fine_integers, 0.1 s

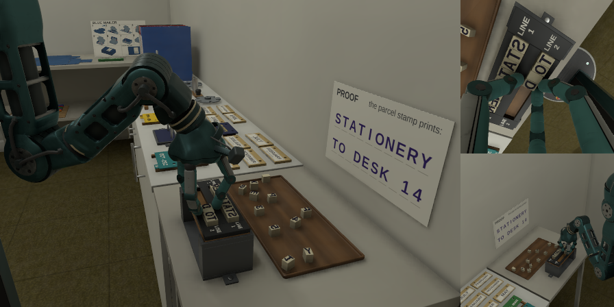R 345 -112 835, 0 -3 -100, -100 -1 0, 17, tips 0 -31 154, 9 5 153, -8 4 153. Base. Camera 236 -663 1173, 27 88 -39, 96 -29 0
34470,-11180,83453,22165,-21902,312,1701,0,-3092,15363,920,531,15266,-768,443,15320,0,0,0

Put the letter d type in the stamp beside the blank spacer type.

34454,-11197,83425,22144,-21890,278,1864,0,-3296,15110,876,564,15264,-862,490,15161,1,0,-2
